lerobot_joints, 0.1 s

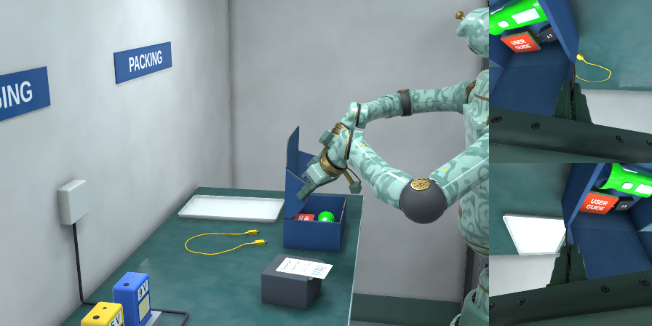R joints 83 47 -82 113 70 -68 63, 572 -137 167, 59 32 -74, -48 88 0, 3. L joints 67 44 -62 113 71 -79 57, 573 141 169, 59 -32 -74, 48 88 0, 4. Torso joints 302. Base. Camera 379 1656 670, 22 -94 -26, -97 -22 -2
{"right_j1.pos": 83.3, "right_j2.pos": 47.1, "right_j3.pos": -82.0, "right_j4.pos": 112.6, "right_j5.pos": 70.2, "right_j6.pos": -68.4, "right_j7.pos": 62.7, "right_grip.pos": 3, "left_j1.pos": 67.4, "left_j2.pos": 44.3, "left_j3.pos": -61.6, "left_j4.pos": 112.7, "left_j5.pos": 71.1, "left_j6.pos": -79.4, "left_j7.pos": 56.6, "left_grip.pos": 3, "t1.pos": 301.8, "forward.pos": 0.0, "left.pos": 0.0, "turn_left.pos": 0.0}

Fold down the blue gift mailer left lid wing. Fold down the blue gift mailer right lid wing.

{"right_j1.pos": 83.9, "right_j2.pos": 40.6, "right_j3.pos": -83.6, "right_j4.pos": 114.8, "right_j5.pos": 65.6, "right_j6.pos": -84.9, "right_j7.pos": 90.0, "right_grip.pos": 4, "left_j1.pos": 68.4, "left_j2.pos": 37.9, "left_j3.pos": -64.3, "left_j4.pos": 114.9, "left_j5.pos": 65.1, "left_j6.pos": -95.4, "left_j7.pos": 82.6, "left_grip.pos": 4, "t1.pos": 301.3, "forward.pos": 0.0, "left.pos": 0.2, "turn_left.pos": 0.0}
